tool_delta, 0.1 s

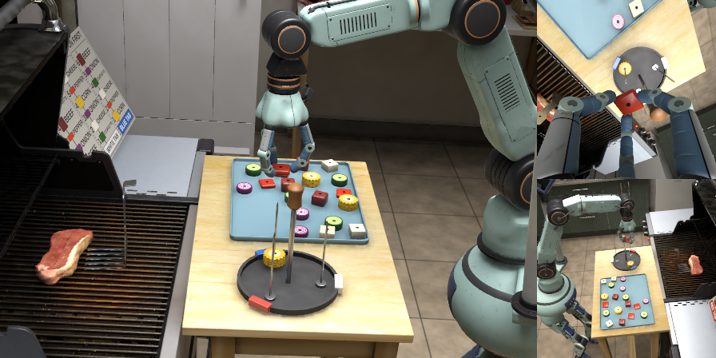R 57 653 1278, 2 100 -4, 44 -4 -89, 37, tips 0 -26 146, 23 13 146, -24 14 146. Base. Camera 1832, 3 47 88, 100 -6 0

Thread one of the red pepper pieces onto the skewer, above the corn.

R500500507500500500485t500507498i492496497m509495497 B500500500
